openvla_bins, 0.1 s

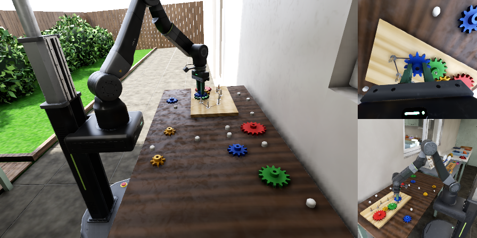R 128 -160 1153, 8 89 46, -48 -37 80, 26. Base. Camera 490, -8 -88 -46

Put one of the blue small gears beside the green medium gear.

128 131 129 128 128 128 0 128 128 128
